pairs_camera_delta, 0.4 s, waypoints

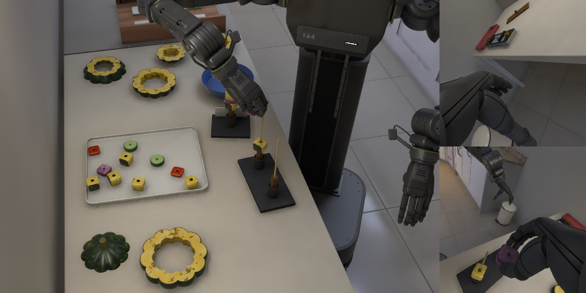R 81 -95 1259, 21 54 81, 69 50 -52, 28, tips 12 18 104, 20 59 105, 6 60 105, -9 36 47, -18 36 43. L 436 137 1245, 0 72 70, 31 -66 68, 81, tips 13 10 103, 18 -89 104, 3 -90 105, -11 -90 102, -24 -88 86. Base. Camera 1850, 0 -72 -70

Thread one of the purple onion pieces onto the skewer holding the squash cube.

R: position x=+23 y=-10 z=+18 grip=-15 thumb thumb_x=+2 thumb_y=+17 thumb_z=-4 index index_x=-1 index_y=-9 index_z=-2 middle middle_x=-1 middle_y=-8 middle_z=-2 ring ring_x=+0 ring_y=+0 ring_z=+0 little little_x=+1 little_y=-1 little_z=+0 | L: position x=+0 y=+0 z=+0 rotation rx=-0.1 ry=+0.0 rz=+0.0 | base forward=+0 left=+0 turn_left=+0.0
